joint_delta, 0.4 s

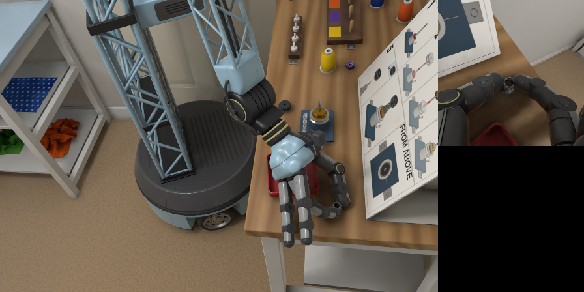R joints 82 49 4 110 -24 -33 88, 281 -794 23, 39 -71 -59, -82 -55 12, 14, tips 0 -24 176, 30 119 162, 0 14 178, -30 121 161. Torso joints 524. Camera 74 -1185 767, 1 65 -76, 96 -22 -17

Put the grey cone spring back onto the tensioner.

R498481499511505509500486t500507498i500490508m500490496r500489508
